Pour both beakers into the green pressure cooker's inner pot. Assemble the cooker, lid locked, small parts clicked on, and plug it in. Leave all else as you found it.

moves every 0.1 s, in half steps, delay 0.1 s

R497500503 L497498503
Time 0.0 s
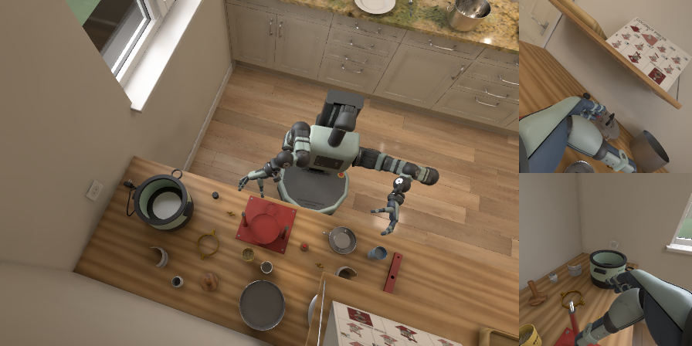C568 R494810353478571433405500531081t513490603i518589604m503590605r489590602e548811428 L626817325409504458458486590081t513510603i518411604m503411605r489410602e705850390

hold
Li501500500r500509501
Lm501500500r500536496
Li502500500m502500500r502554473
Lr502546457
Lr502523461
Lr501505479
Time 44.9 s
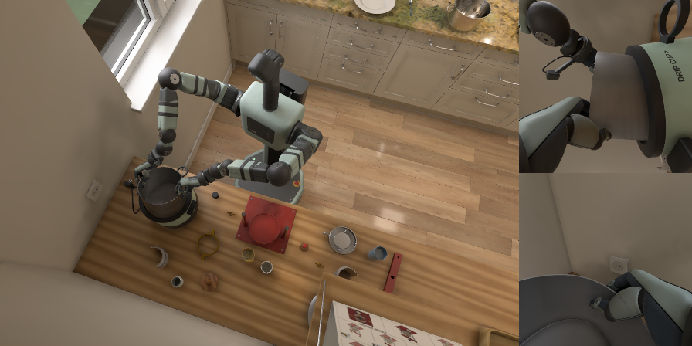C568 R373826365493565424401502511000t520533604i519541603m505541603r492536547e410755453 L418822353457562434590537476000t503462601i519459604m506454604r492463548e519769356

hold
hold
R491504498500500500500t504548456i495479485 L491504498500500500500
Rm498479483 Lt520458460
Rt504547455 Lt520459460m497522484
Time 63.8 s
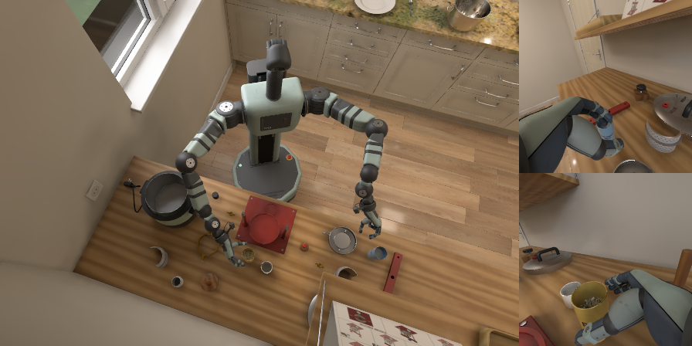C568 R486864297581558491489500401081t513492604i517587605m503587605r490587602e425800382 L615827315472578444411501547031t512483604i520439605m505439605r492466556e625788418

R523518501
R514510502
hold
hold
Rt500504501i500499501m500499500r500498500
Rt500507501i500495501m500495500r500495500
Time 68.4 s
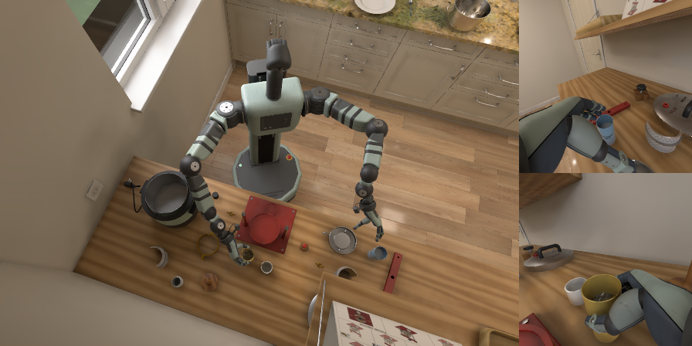C568 R491867297581558491489500401047t512512604i517573607m503571605r490571602e429802380 L615827315472578444411501547081t512510603i518411604m503410605r490410602e625788418

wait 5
L516510503496500502500t500498501i500502501m500503500r500503500
L534522502491500505500
L561536504482498509500
L579542505475498511500
L596556507474502512500
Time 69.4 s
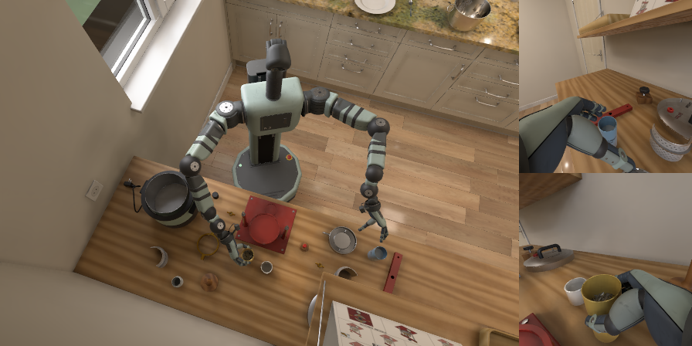C568 R491867297581558491489500401047t512512604i517573607m503572605r490571602e429802380 L621831314470573439411501546081t512509604i518413605m503413605r490413602e629792422

R500496503 L601566506474508515500
R499484502 L594570503481510513500
R499470502 L575566497487508510500
R499464502 L543552489491506505500
R496466502 L517538486495504503500
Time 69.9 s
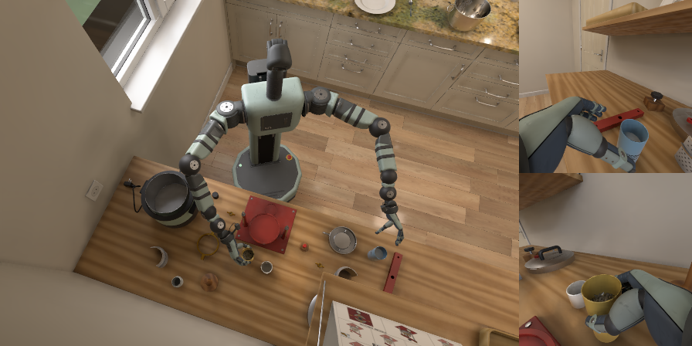C568 R491864297581559491489500401047t512512604i517573607m503572605r490571602e428800380 L646849314458557429414500551081t512508604i518413605m503413605r490413602e635804430

R497478503 L502518491
hold
L497498503
hold
R499496502
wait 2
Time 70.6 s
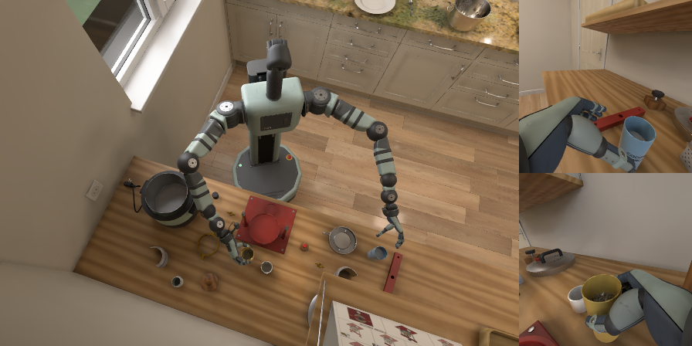C568 R491861297581558491489500401047t512512604i517573607m503572605r490571602e427798381 L647852312457556429415500552081t512508604i518413605m503413605r490413602e633808427

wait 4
R497498503
hold
hold
hold
L493508489
L485518477
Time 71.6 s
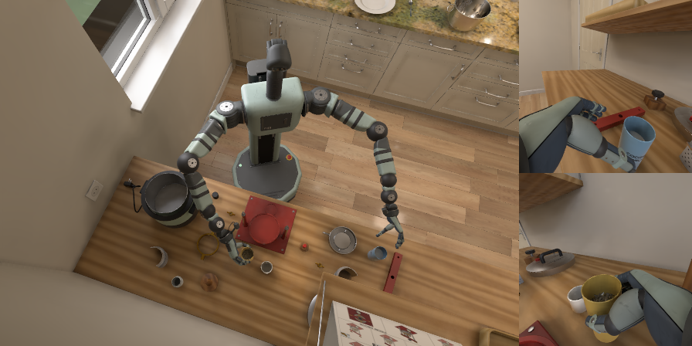C568 R491861297581558491489500401047t512512604i517573607m503572605r490571602e427798381 L647852312457556429414500552081t512508604i518413605m503413605r490413602e633808427

L479526469
L479526469
L480524473
L482522478
L484520479
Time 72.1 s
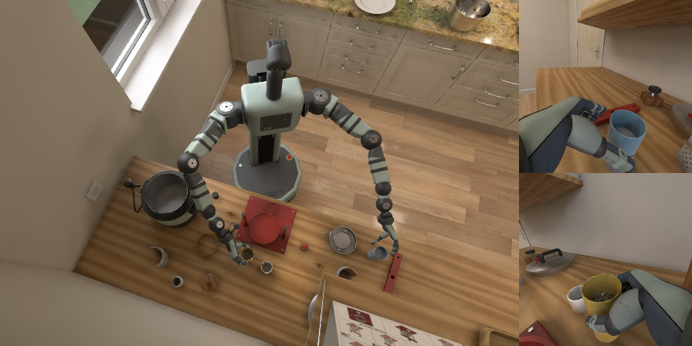C568 R491861297581558491489500401047t512512604i517573607m503572605r490571602e427798381 L642859303457556429415500552081t512508604i518413605m503413605r490413602e627812419

L484522479
L485520480
L487518484
L491508492
hold
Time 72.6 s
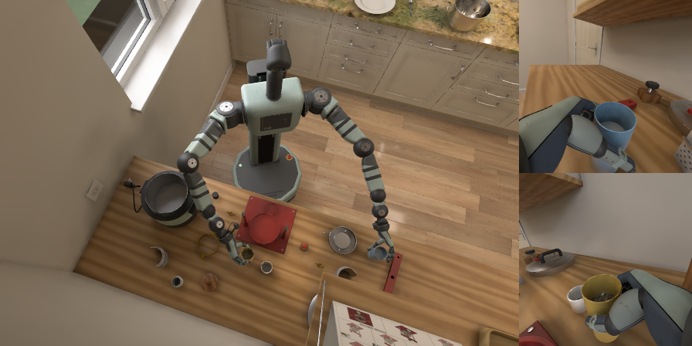C568 R491861297581558491489500401047t512512604i517573607m503572605r490571602e427798381 L639865298457556429415500552081t512508604i518413605m503413605r490413602e619817411

L499496504
Lt500499500i500501500m500502500r500502500
Lt500496500i500504500m500506500r500505500
Li500504500
Lt500498500i500505500m500506500r500505500
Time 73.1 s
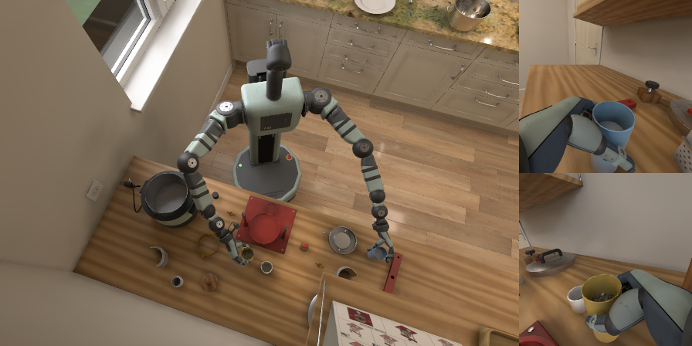C568 R491861297581558491489500401047t512512604i517573607m503572605r490571602e427798381 L639865297457556429415500552078t512507604i518416605m504417605r490416602e618817410

R500498503 Lt500502500i500505500m500506500r500505500
Li500505500m500505500r500505500
Li500505500m500505500r500505500
Li500505500m500505500r500505500
Li500505500m500505500r500505500
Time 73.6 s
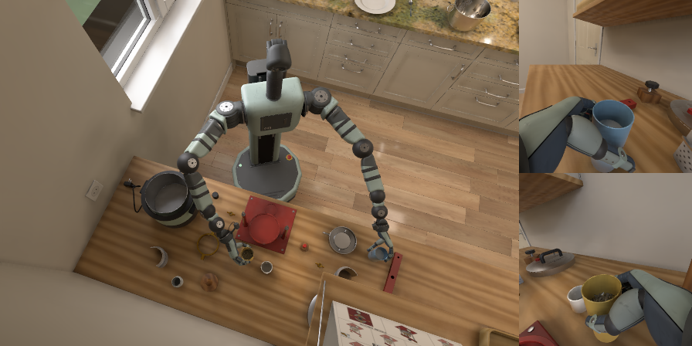C568 R491861297581558491489500401047t512512604i517573607m503572605r490571602e427798381 L639865297457556429415500552071t512507604i518423605m504425605r490424602e618817410

Li500505500m500505500r500505500
Li500505500m500505500r500505500
Li500505500m500505500r500505500
Li500505500m500499500r500505500
Li500505500r500505500
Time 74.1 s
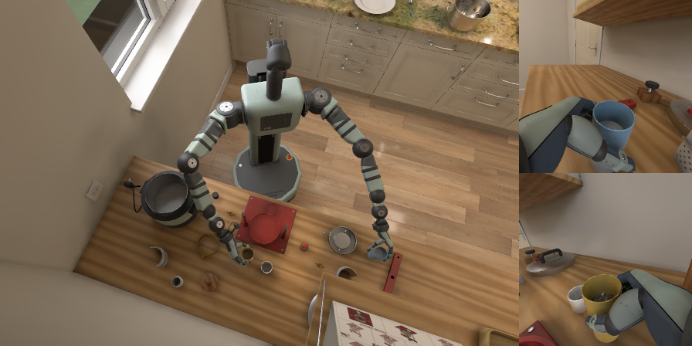C568 R491861297581558491489500401047t512512604i517573607m503572605r490571602e427798381 L639865297457556429415500552064t512508604i517431605m504431605r490431602e618817410

Li500505500r500505500
Li500505500r500505500
Lt500489502m500503500r500502500
Lt501475502i500509498m500507499r500501500
Lt502462499i500515496m500511498
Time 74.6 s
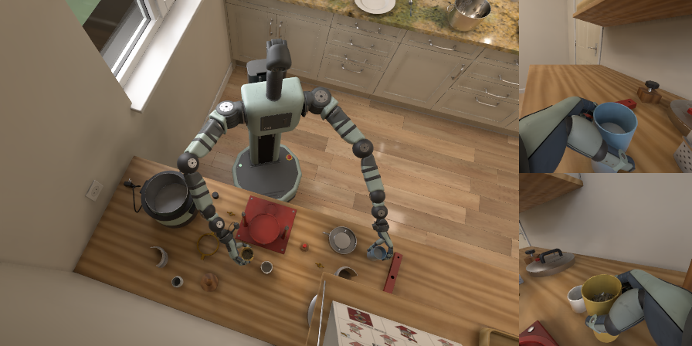C568 R491861297581558491489500401047t512512604i517573607m503572605r490571602e427798381 L639865297457556429415500552057t512504605i517437605m504430605r490437602e618817410

Lt502464497i500518495m500510498r500506499
Lt501468495i499523493m500510498r500508498
hold
hold
hold
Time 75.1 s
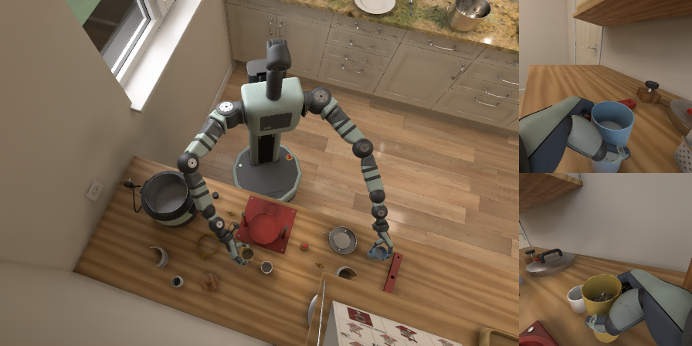C568 R491861297581558491489500401047t512512604i517573607m503572605r490571602e427798381 L639865297457556429415500552047t513496605i517437605m503435604r489437602e618817410

hold
hold
hold
hold
hold
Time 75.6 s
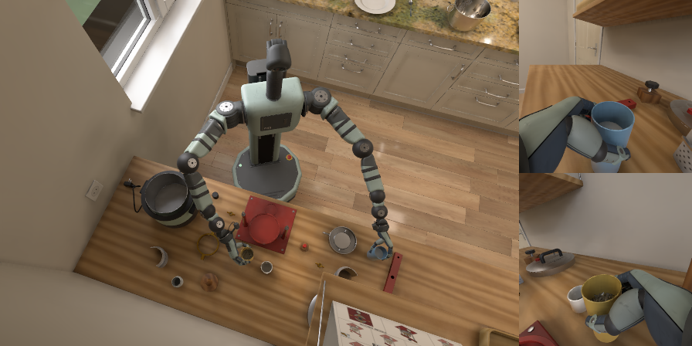C568 R491861297581558491489500401047t512512604i517573607m503572605r490571602e427798381 L639865297457556429415500552047t513496605i517438605m503435604r489438602e618817410

L501498506t499468496i500521494r501506499
hold
hold
Rt501532491i500492500m502480496r500495499
R502488501500498500500 L498486506
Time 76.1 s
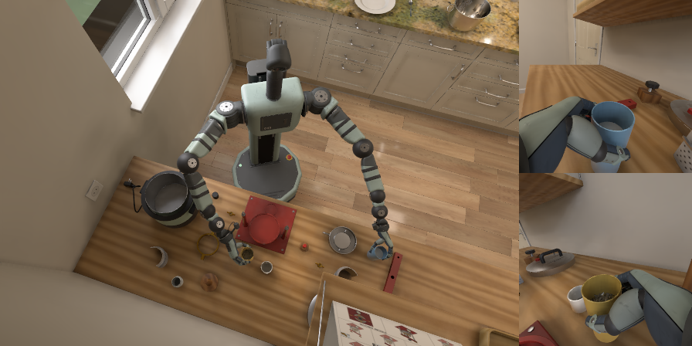C568 R491861297581558491489500401047t512512604i517573607m503572606r490571602e427798381 L639865298457556429415500552047t513496605i517438605m503435604r490438602e619817410

R508470499500494500500 L498466506
R516444493500486500500 L489440507500504500500
R523422488500478500500 L474418512500512500500e526458522
R527404489498478499500 L458408520500520500500
R534396497500484500500e520462498 L440408525500526500500
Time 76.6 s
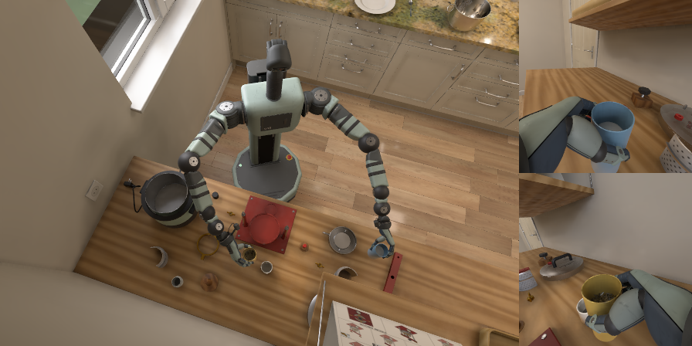C568 R494849294581558501501500400047t512512604i517572607m504572606r489571602e429793381 L635852299453556431417500556047t512496605i517438605m503435604r489437602e623811414

R537394505500492500500 L426412530500530500500
R542392509499496502500 L420416530500532500500
R544396510499496502500 L419420532499534502500
R544396510 L415426531499536502500
R542400509 L416430532500536500500
